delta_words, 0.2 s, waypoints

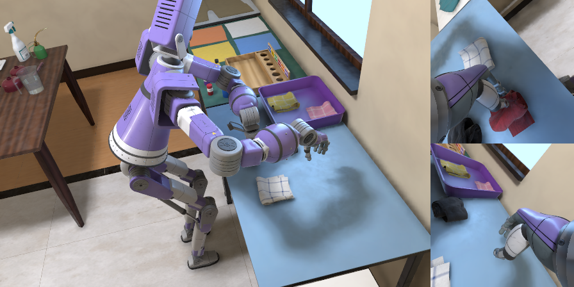R 245 980 1000, 2 100 2, 69 -3 72, 37, tips 15 21 124, 21 73 125, 4 73 125, -13 73 122. L 16 1091 1110, -6 91 40, -22 -41 89, 4, tips 15 -32 125, 22 -51 126, 6 -51 126, -12 -47 121. Base. Camera 1876, -9 66 75, 99 13 0

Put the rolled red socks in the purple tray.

R right 0t500500500i500500500m500500500r500500500 L up 8 away 2 tipnear 3 tipright 1 close 4t503468487i497518491m499512494r500500500
